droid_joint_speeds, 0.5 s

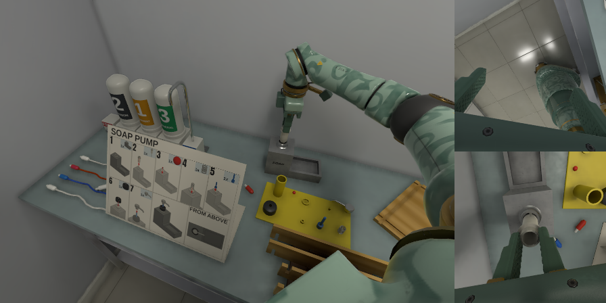R joints 61 57 -55 72 -145 112 100, 495 -474 203, 0 -1 -100, -79 61 0, 23. L joints 94 62 -79 90 137 -128 75, 471 392 360, 0 0 -100, 0 -100 0, 110. Torso joints 456. Base. Camera 103 -39 655, 61 -34 -72, -49 -87 0

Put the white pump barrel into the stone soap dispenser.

[-0.05, -0.02, 0.01, -0.03, 0.01, -0.07, 0.02, 0.85, 0.00, 0.00, 0.00, 0.00, 0.00, 0.00, 0.00, 0.00, 0.000, 0.000, 0.000, 0.000]
